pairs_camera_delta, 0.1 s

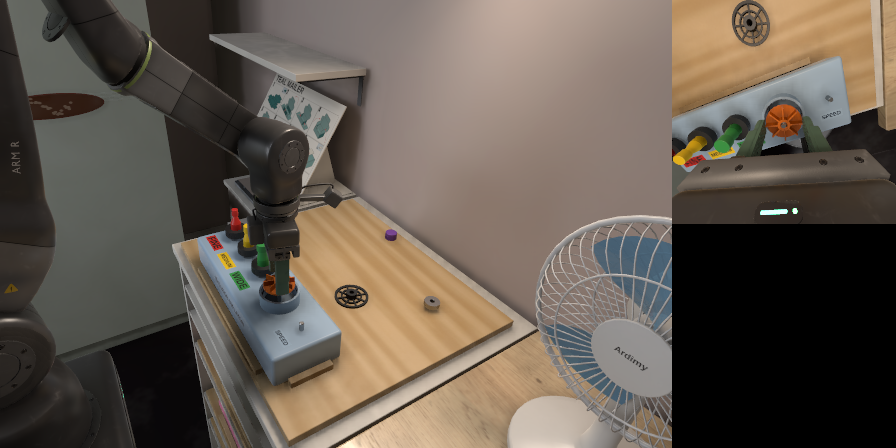R -96 87 716, -5 85 52, 29 51 -81, 52. Base. Camera 1464, 5 -85 -52

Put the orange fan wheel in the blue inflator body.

position x=-1 y=+11 z=+7 rotation rx=+0.1 ry=+0.1 rz=-0.1 grip=-3 | base forward=+0 left=+0 turn_left=+0.0
